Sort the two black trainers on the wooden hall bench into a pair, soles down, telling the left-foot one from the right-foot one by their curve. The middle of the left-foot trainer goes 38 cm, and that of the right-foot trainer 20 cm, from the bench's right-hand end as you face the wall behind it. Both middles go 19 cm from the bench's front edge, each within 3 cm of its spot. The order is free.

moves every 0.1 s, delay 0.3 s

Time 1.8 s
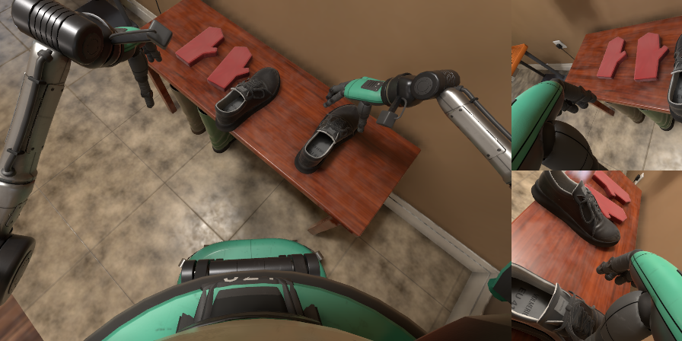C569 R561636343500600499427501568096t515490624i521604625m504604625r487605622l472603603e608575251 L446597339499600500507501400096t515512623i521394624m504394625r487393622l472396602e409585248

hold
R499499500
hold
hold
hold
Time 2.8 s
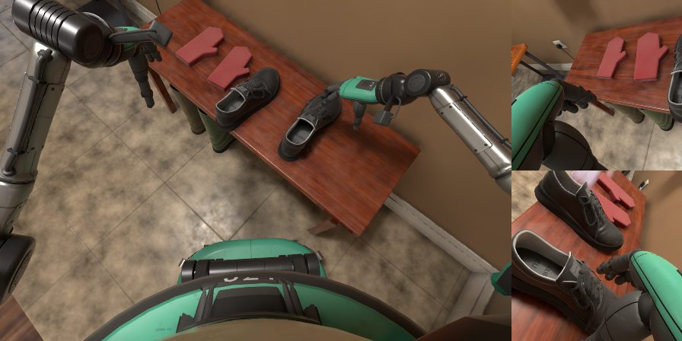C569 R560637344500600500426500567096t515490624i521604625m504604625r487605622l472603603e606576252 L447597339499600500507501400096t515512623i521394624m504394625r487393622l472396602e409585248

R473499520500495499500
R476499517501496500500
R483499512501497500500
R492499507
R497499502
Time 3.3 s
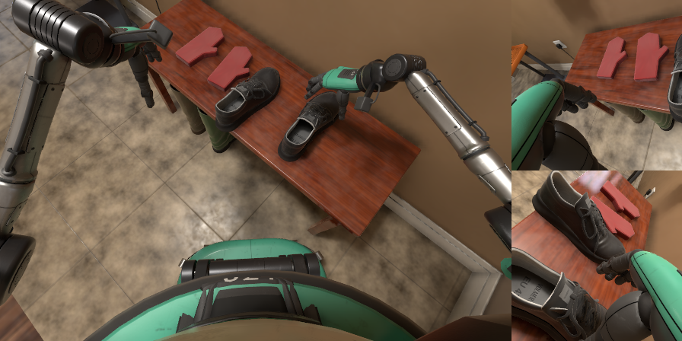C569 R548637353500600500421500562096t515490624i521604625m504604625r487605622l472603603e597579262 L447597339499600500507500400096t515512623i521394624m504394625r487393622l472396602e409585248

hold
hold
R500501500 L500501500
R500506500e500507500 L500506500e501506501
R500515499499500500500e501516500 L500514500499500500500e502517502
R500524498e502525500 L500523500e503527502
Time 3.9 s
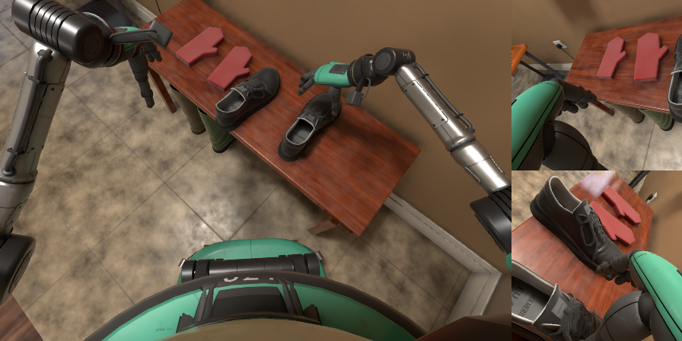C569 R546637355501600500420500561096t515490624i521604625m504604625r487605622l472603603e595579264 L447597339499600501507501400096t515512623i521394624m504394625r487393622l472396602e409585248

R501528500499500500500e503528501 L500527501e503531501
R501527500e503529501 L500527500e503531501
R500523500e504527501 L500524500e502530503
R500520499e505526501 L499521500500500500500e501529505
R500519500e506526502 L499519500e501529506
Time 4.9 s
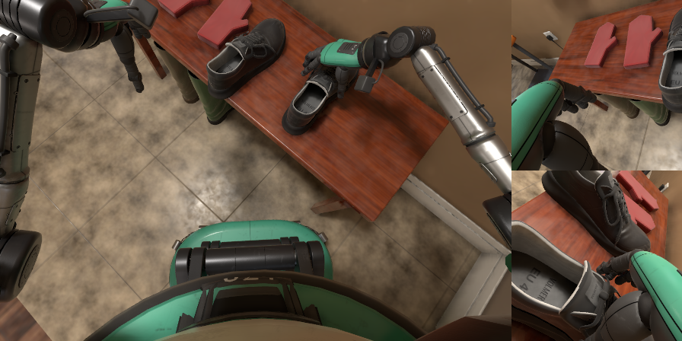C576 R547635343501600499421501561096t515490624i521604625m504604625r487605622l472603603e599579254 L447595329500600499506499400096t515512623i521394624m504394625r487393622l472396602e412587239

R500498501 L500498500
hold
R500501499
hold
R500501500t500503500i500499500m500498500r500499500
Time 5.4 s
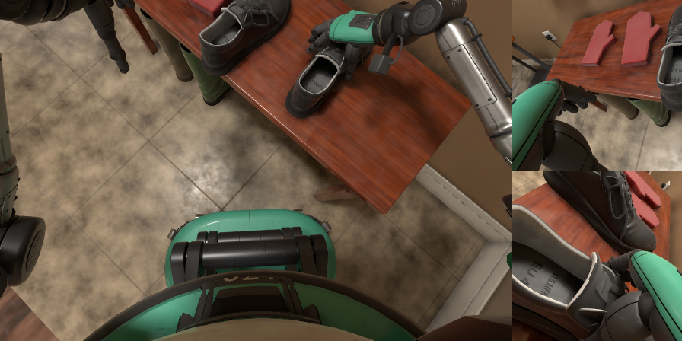C581 R547625338501600500421500561096t515490624i521604625m504604625r487605622l472603603e602574249 L448584322500600501506501400096t515512623i521394624m504394625r487393622l472396602e413584237

Rt500506501i500495501m500495500r500495500l500498501 L500500500
Rt500506500i500494500m500495500
Rt500506500i500495500m500495500r500495500
Rt500504500i500496500m500495500r500495500
Rt500505500i500495500m500495500r500495500
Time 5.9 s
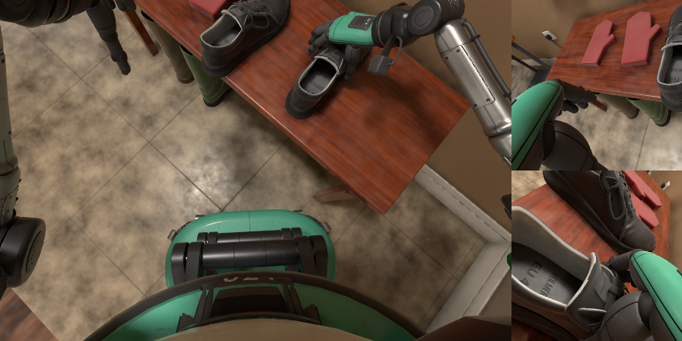C580 R547626338500600500421500561093t515494624i521601625m504602625r488603622l472602603e602574249 L448586323499600500506500400096t515512623i521394624m504394625r487393622l472396602e413585237

Rt500506500i500495500m500495500r500495500l500503498
Rt500505500i500496500m500495500r500495500
Rt500505500i500495500m500495500r500495500
Rt500505500i500495500m500495500r500495500
Rt500501500i500496500m500495500r500495500
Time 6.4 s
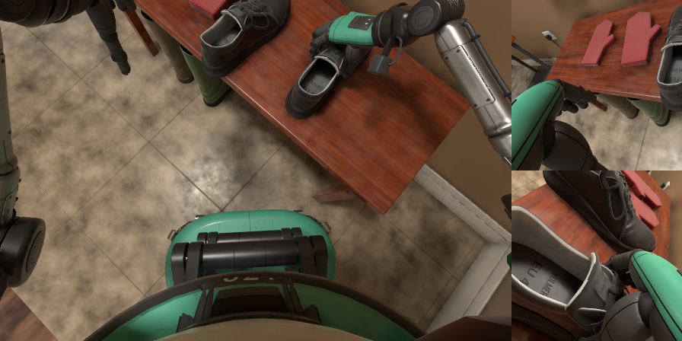C580 R547626338500600500421500561076t515502624i521592625m504593625r488594622l472602604e602574249 L448586323499600500506500400096t515512623i521394624m504394625r487393622l472396602e413585237

Rt500499500i500501500m500495500r500495500
Rt500501500i500499500m499500500r499500500
Rt500508500i500497500m500500499r500499500
Rt500515500i500493500m500498500
Rt501519499i500491500m500495500r501498500l500500501
Rr500497500
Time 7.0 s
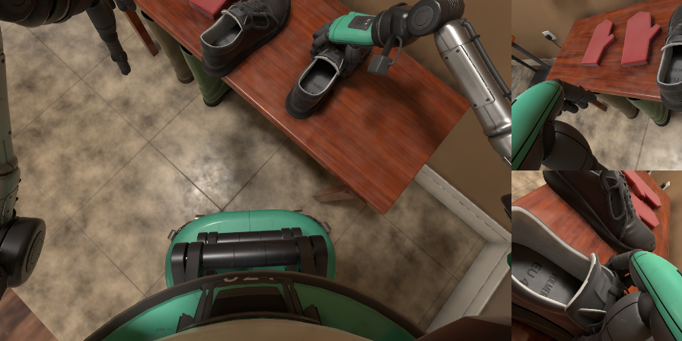C580 R547626338500600500421501561067t515505624i521588625m504587625r487588622l472604602e602574249 L448586323500600500506500400096t515512623i521394624m504394625r487393622l472396602e413585237

R500494500t500518499i500492500m500494500
R499487500m500494499r500497500
R496478504501501501500t500518498i500492500m500493499r500497500
R493472507501503500500
R487478513500503500500
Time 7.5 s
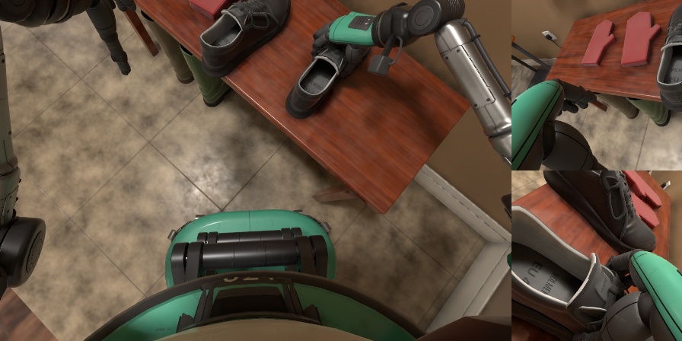C580 R547625338501600499421501561061t515509625i521584625m504586625r487587622l472604602e602574249 L448586323499600500506500400096t515512623i521394624m504394625r487393622l472396602e413585237

R481490518500503500500r500497500
R482502517
R488507512500501500500t500517498i499491499m500492499r501496500
R495506505
hold
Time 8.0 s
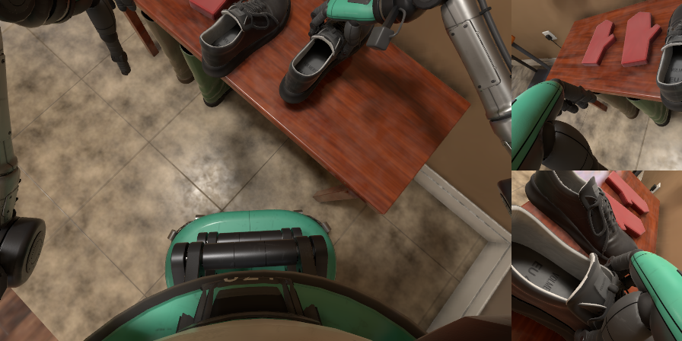C580 R542616344500600500423500564057t515512624i521582625m504584625r487586622l472604603e599574255 L448586323499600500506500400096t515512623i521394624m504394625r487393622l472396602e413585237

R500499500
Rt500517498r500497500
R500499500i500491500m501492499
R500504500
R499510500
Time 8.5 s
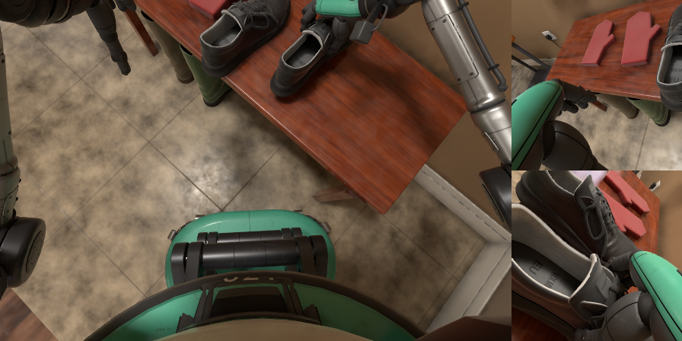C580 R538618347500600500424500565053t515514624i521580625m503582625r488583622l472604603e596575258 L448586323499600500506500400096t515512623i521394624m504394625r487393622l472396602e413585237

R498514500500499500500t500517497r500497499
R499513500
R499510500
R500507500
hold
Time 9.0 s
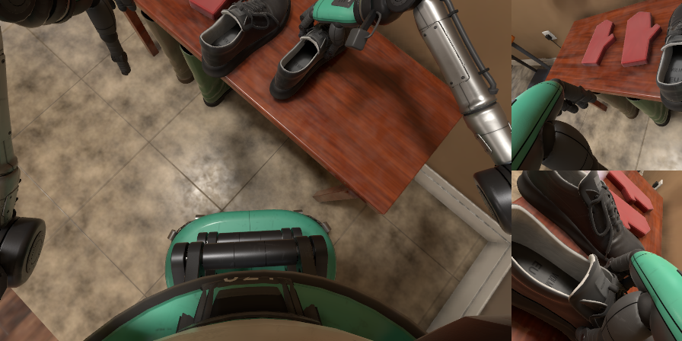C580 R538623347500600500423500564050t515515624i521579626m504580625r488581621l472604603e595576258 L448586323499600500506500400096t515512623i521394624m504394625r487393622l472396602e413585237

R500500500i500493499r500497500
hold
hold
R500498500t500512498i500495499m500496499
Rt500505500i500498500m500498500r500499500
Rt500499500i500501500m500501500r500501500
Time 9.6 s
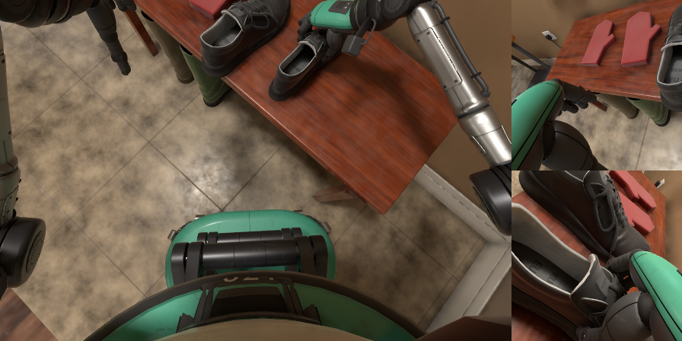C580 R538626347500600500423500564047t515516624i521578625m504579625r488580621l472604603e594577258 L448586323499600500506500400096t515512623i521394624m504394625r487393622l472396602e413585237

Rt500499500m500502500r500502500
Rt500498500i500502500m500502500r500503500
Rt500498500i500503500m500503500r500503500
Rt500496500i500505500m500505500r500505500
R500497499t500490500i500510500m500509500r500509500
R500490499t500486500i500514500m500513500r500513500l500501500
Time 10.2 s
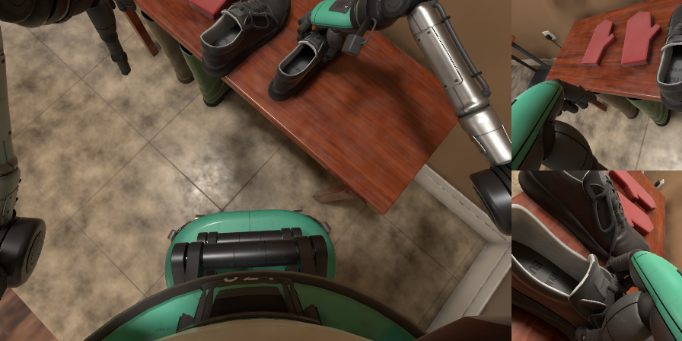C580 R538626347500600500423500564052t516514624i521580625m504581625r488582621l472604603e594577258 L448586323499600500506500400096t515512623i521394624m504394625r487393622l472396602e413585237

R500481499t500484500i500515500m500516500r500515500
R500470500t500484499i500512500m500515500r500514500
R499461500i500507499m500510499
R495456502i500505499r500505500
R487456505
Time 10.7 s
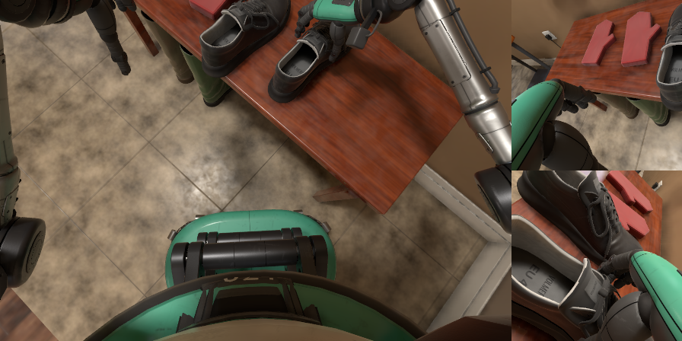C580 R538620347500600500423500564089t515496625i521599626m504599626r488600622l472603603e595576258 L448586323499600500506500400096t515512623i521394624m504394625r487393622l472396602e413585237

R474463509
R463473513t500499500
R457485516
R454493517500501500500
R453498518
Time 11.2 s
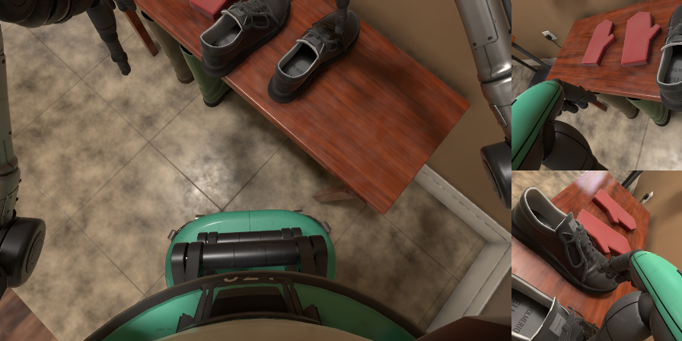C580 R530599350500600500423500564096t515488623i521606624m504607625r488607622l472603603e594572266 L448586323499600500506500400096t515512623i521394624m504394625r487393622l472396602e413585237

R453500517500501501500
R456503516
R462506514
R474510510501501500500
R484511506
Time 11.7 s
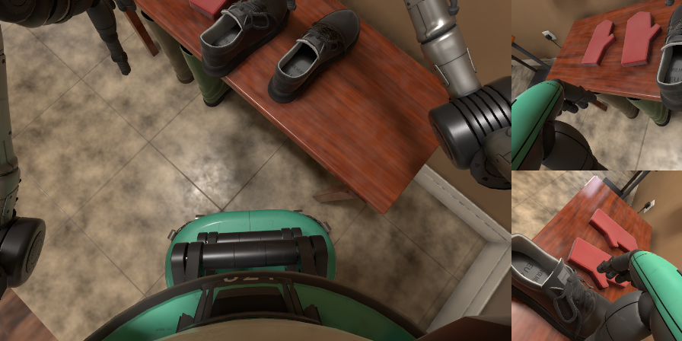C580 R506597359500600499424501565096t515488623i521606624m504607625r488607622l472603603e576570279 L448586323499600500506500400096t515512623i521394624m504394625r487393622l472396602e413585237

R493508502
hold
hold
hold
R502517501t500502501m500499501r500497500l500499500
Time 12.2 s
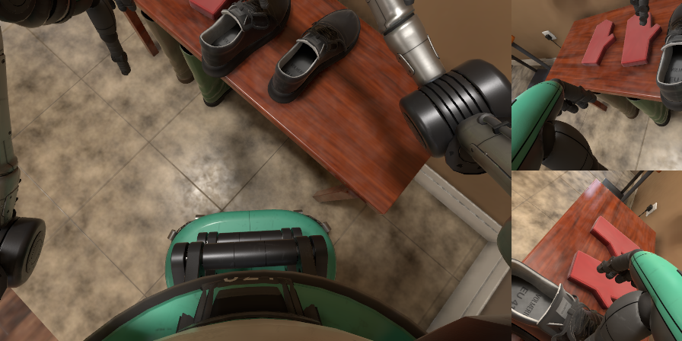C580 R495601363500600500425500566096t515488623i521606624m504607625r488607622l472603603e565569283 L448586323499600500506500400096t515512623i521394624m504394625r487393622l472396602e413585237

R503535502t500506502i500498501m500497501
R502546502500500501500t500502500l500501500
R500545501t500504501i500497501m500497500
R500539499t500498499i500499500m500500499
R500529500
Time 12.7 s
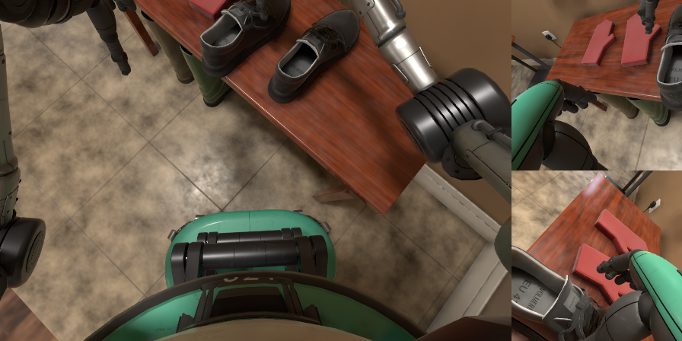C580 R496613363500600500425500566096t516492624i521604625m504604626r488604622l473600605e564572281 L448586323499600500506500400096t515512623i521394624m504394625r487393622l472396602e413585237

R500515500i500501500m500501500
hold
hold
hold
R500500500t499507501i500497500m500497500r500497500
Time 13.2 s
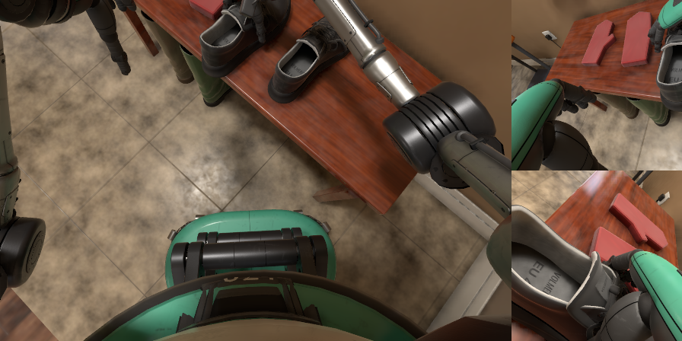C580 R496626363499600500425500566096t516490623i521604625m504604625r488604622l472603603e562574279 L448586323499600500506500400096t515512623i521394624m504394625r487393622l472396602e413585237

Rt499509501i500495500m500495500r500495500l500498501
Rt500508501i500495500m500495500r500495500
Rt500500501i500495500m500495500r500495500
R500499500i500494500m500495500r500495500
Rt500499500i500495500m500495500r500495500
Rt500501500i500495500m500495500r500495500l500503498
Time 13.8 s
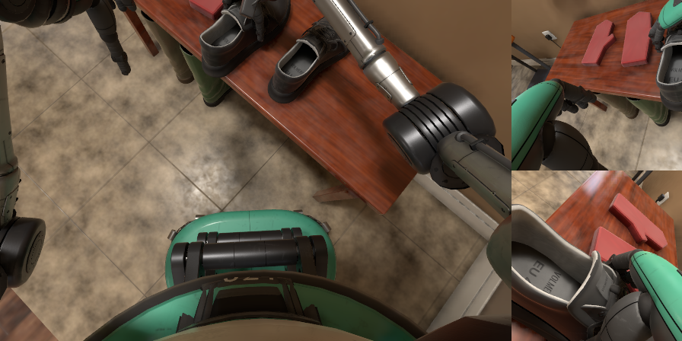C580 R496626363499600500425500566087t515497624i521598625m504600625r488600622l472601604e562574279 L448586323500600500506500400096t515512623i521394624m504394625r487393622l472396602e413585237

Rt499500500i500494500m500495500r500495500
Rt500499500i500494500m500495500r500495500
Ri500494500m500495500r500495500
Rt500501500i500494500m500495500r499495500
Ri500495500m500495500r499500500
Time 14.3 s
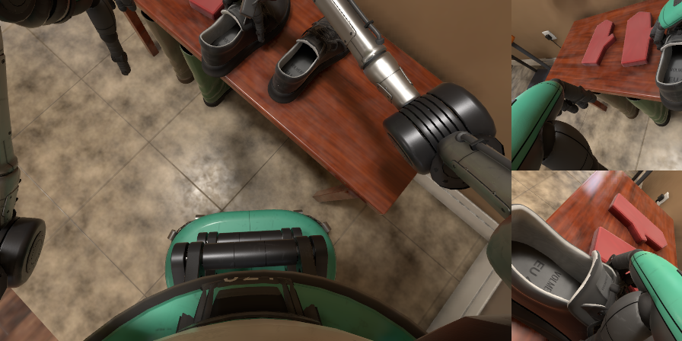C580 R496626363499600500425499566082t515493624i521589625m504592625r488591622l472603603e562574279 L448586323500600500506500400096t515512623i521394624m504394625r487393622l472396602e413585237

Ri500495500m500495500
Ri500495500m500495500
Rt500502501i500499500m499500500
Rt500509502i500497500m500499500r500499500
Rt500517502i500494499m500497499r500498500
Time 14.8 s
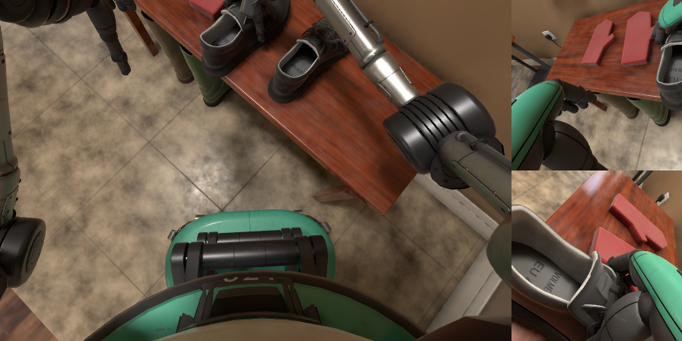C580 R496626363499600500425499566075t515492624i521580625m504584625r487589622l472604602e562574279 L448586323500600500506500400096t515512623i521394624m504394625r487393622l472396602e413585237

Rt500521502i500491499m500495499l500500501
R500498500t500516501i499490499m500494499r501497500
R500490500i499489499m500493499r501496500
R501480500t499511501
R503465498t499511501i500489499m500493499r500496500
R507455495t499512500i500489498m500493499r500496500
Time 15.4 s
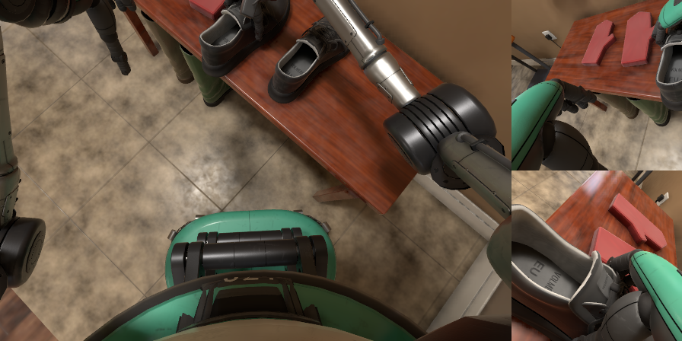C580 R496625363499600500425500566064t516502625i521579625m504584625r488588622l472604602e562574279 L448586323500600500506500400096t515512623i521394624m504394625r487393622l472396602e413585237

R514451491
R522452486
R531457480t499513500i500489499m500493499r500497500
R537464476
R542473473t499514500r499497500
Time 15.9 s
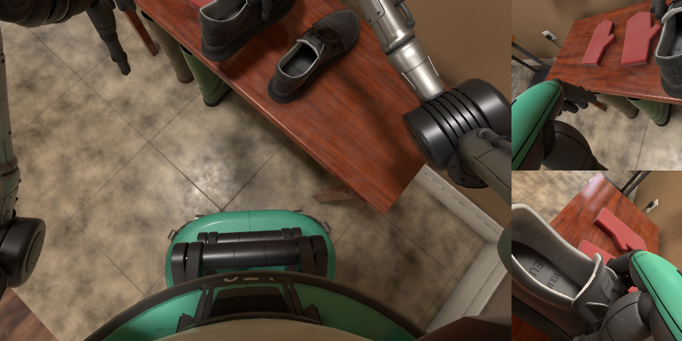C580 R501606361499600501425499566060t515503625i521576625m504580625r488583622l472604603e568572279 L448586323500600500506500400096t515512623i521394624m504394625r487393622l472396602e413585237

R545480471
R547487470499500499500t500515500i500490498m501494499r500497500
R548492469e543494469
R549497469
R549500469t500515499i500490498m500494499r500497499
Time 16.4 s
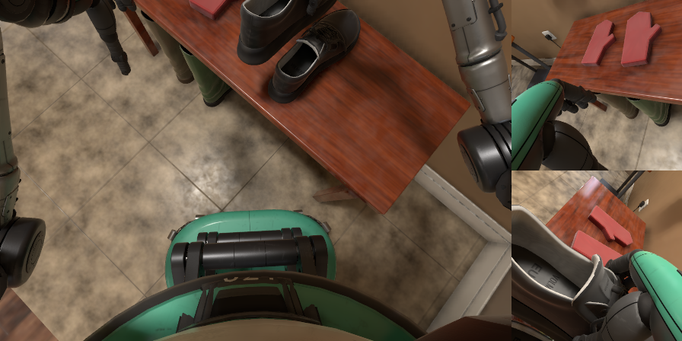C580 R524590346499600501425499566056t515505625i521573626m504577625r487581622l472604603e591572268 L448586323500600500506500400096t515512623i521394624m504394625r487393622l472396602e413585237

R548503469500499499500
R547507469
R546512470t500516499i499490498m500494499r500497500
R545518471
R541527474
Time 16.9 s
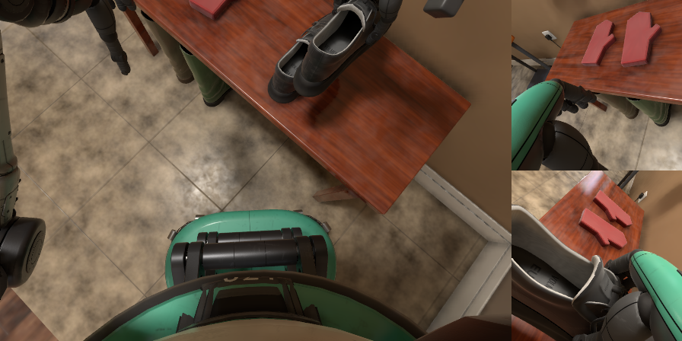C580 R550591330500600501425499566053t515506625i521571625m504576625r488579621l472604603e612566246 L448586323500600500506500400096t515512623i521394624m504394625r487393622l472396602e413585237

R536534478
R527539484
R518540489t500517499i500489498m500494499r500498500
R509534494
R504525497
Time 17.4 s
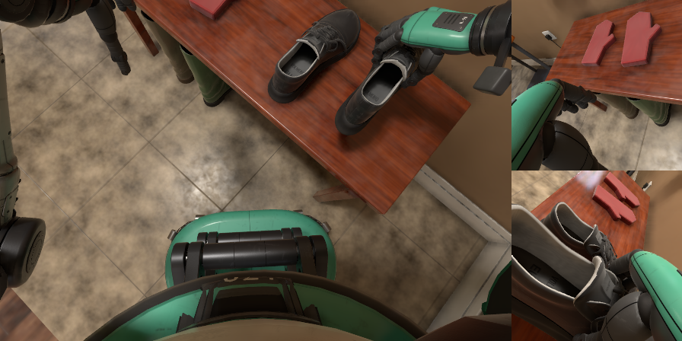C580 R570607318499600501425499566051t515507625i521570625m504574625r488578621l472604603e617562225 L448586323500600500506500400096t515512623i521394624m504394625r487393622l472396602e413585237

R501512499
R501503500t500517499m500495499r499498500
R500499500t500518499m500494499
hold
Ri500490498r500497500
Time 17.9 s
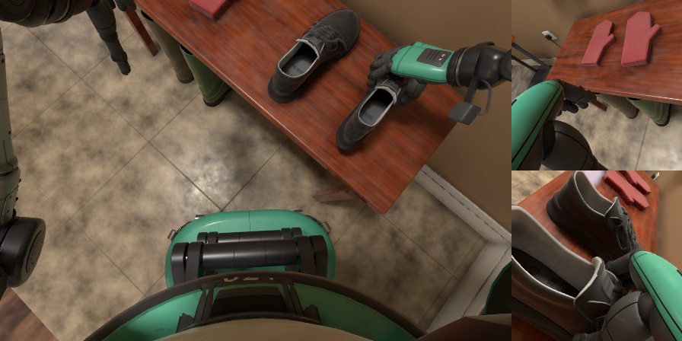C580 R572618316500600500425500566049t515507625i521569625m504573625r488577622l472604603e616564222 L448586323499600500506500400096t515512623i521394624m504394625r487393622l472396602e413585237

hold
hold
R499497500
hold
R500498500
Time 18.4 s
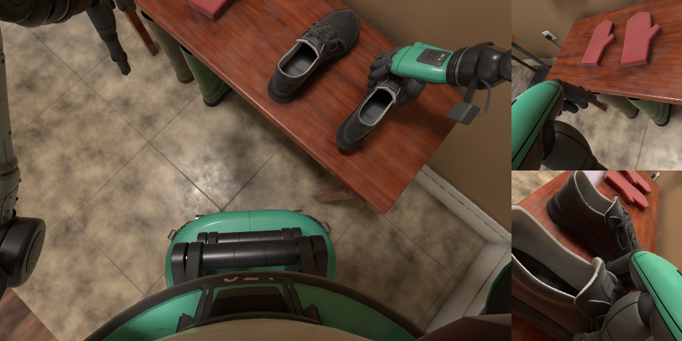C580 R572618316500600500425500566047t515508625i521568625m504572626r487576622l472604603e616564222 L448586323499600500506500400096t515512623i521394624m504394625r487393622l472396602e413585237

hold
hold
R500506501500501500500t499517498r500497499
R499513501500502500500
R499515501500502500500
R500513501500502500500
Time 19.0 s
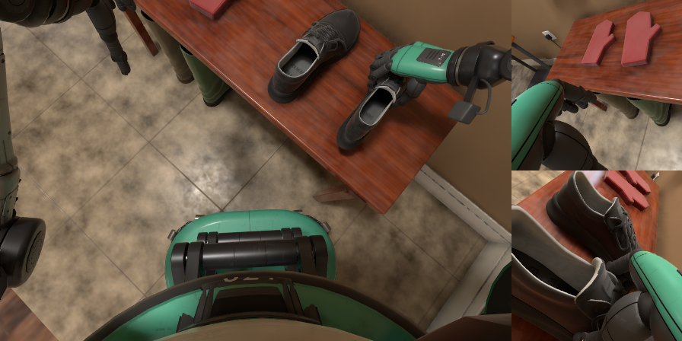C580 R572618316500600500425500566046t516509625i521567625m504571626r487575622l472604603e616564222 L448586323499600500506500400096t515512623i521394624m504394625r487393622l472396602e413585237

R500510501
R500507499
R500503499
hold
hold
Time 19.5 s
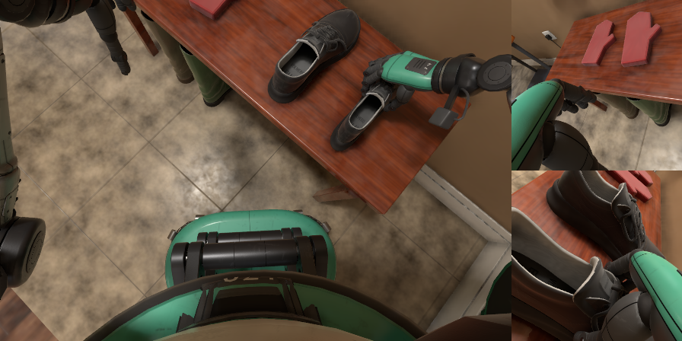C580 R572626317500600500427500568045t515509625i521567625m504571625r487575621l472604603e614567222 L448586323499600500506500400096t515512623i521394624m504394625r487393622l472396602e413585237

R500499500t500508500i500496499m500498500r500499500
R500498500t500499500i500501500m500501500r500501500
R500497500
Rt500499500i500502500m500502500r500502500
R500497500t500499500i500502500m500502500r500503500
R500496500t500498500i500503500m500503500r500503500
R500492500t500493500i500512500m500512500r500509500
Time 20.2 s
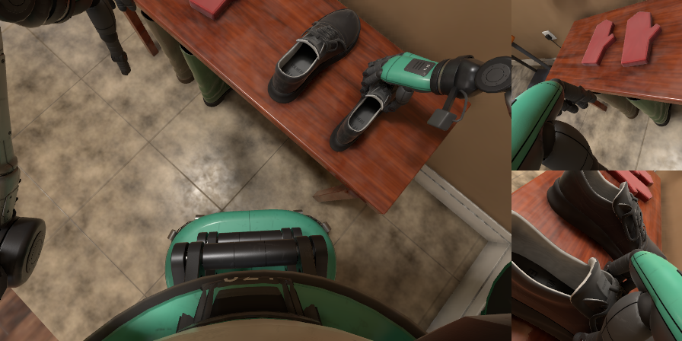C580 R572626317500600500427500568048t515507625i522568626m504572625r487576621l472604603e614567222 L448586323499600500506500400096t515512623i521394624m504394625r487393622l472396602e413585237

R500486499t500487500i500521500m500516500r500513500
R500476499t500486499i500523500m500518500r500515500l500501500
R499467499t500487497i499520499m500518499r500516500
R499459499t500494498i499512499m500516499r500513500
R498455497
